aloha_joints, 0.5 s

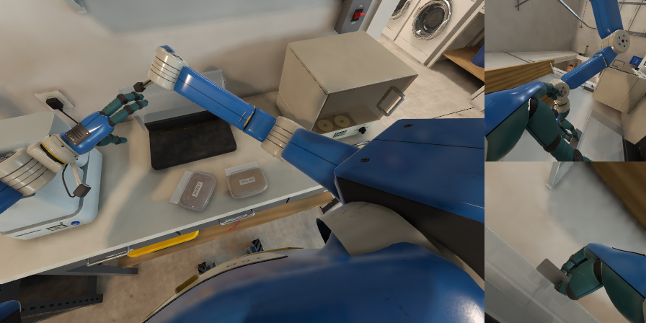R joints 50 12 -32 84 -11 -74 51, 740 -24 299, 46 -6 -89, 88 -9 46, 8, tips 16 36 123, 21 59 124, 4 59 125. L joints 30 73 -45 117 6 19 41, 530 104 329, 56 -63 -54, 3 67 -74, 96, tips 15 24 116, 21 -118 116, 4 -119 117. Torso joints 813. Camera 117 -22 688, 48 -20 -85, -38 -93 0
[0.527, 1.268, -0.787, 2.047, 0.104, 0.333, 0.716, 1.00, 0.015, 0.024, 0.116, 0.021, -0.118, 0.116, 0.004, -0.119, 0.117, 0.866, 0.213, -0.553, 1.474, -0.184, -1.293, 0.887, 0.09, 0.016, 0.036, 0.123, 0.021, 0.059, 0.124, 0.004, 0.059, 0.125, 0.813]

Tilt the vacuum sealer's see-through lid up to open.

[0.754, 1.253, -1.150, 2.033, -0.195, 0.345, 0.691, 1.00, 0.015, 0.024, 0.117, 0.021, -0.116, 0.117, 0.004, -0.117, 0.119, 0.992, 0.216, -0.533, 1.253, -0.074, -1.215, 0.868, 0.00, 0.016, 0.044, 0.121, 0.021, 0.054, 0.122, 0.004, 0.054, 0.123, 0.813]
